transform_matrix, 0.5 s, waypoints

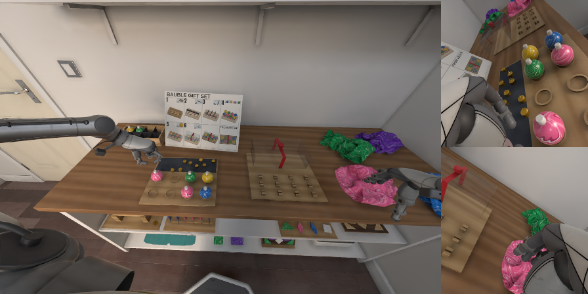R 478 -400 959, 0 0 -100, 100 0 0, 104, tips 9 -10 133, 25 112 135, 6 113 135, -11 113 131. L 485 426 881, 2 0 -100, -49 87 -1, 13, tips 16 -30 122, 18 -71 124, 7 -47 80, -11 -44 71. Base. Head 14 42. Camera 135 20 1372, 72 18 -67, 24 -97 0
right matrix: 0.000 1.000 -0.003 0.478 1.000 0.000 -0.002 -0.400 -0.002 -0.003 -1.000 0.959; gripper: 0.104; thumb: 0.009 -0.010 0.133; index: 0.025 0.112 0.135; middle: 0.006 0.113 0.135; ring: -0.011 0.113 0.131
left matrix: -0.873 -0.488 0.016 0.485 -0.488 0.873 0.000 0.426 -0.014 -0.008 -1.000 0.881; gripper: 0.013; thumb: 0.016 -0.030 0.122; index: 0.018 -0.071 0.124; middle: 0.007 -0.047 0.080; ring: -0.011 -0.044 0.071
base: 0.000 0.000 0.000
head: 0.244 0.733

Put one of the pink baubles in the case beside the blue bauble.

right matrix: 0.000 1.000 -0.001 0.477 1.000 0.000 -0.002 -0.400 -0.002 -0.001 -1.000 0.959
left matrix: -0.930 -0.368 0.003 0.463 -0.368 0.930 -0.002 0.404 -0.002 -0.003 -1.000 0.880; index: 0.018 -0.071 0.123
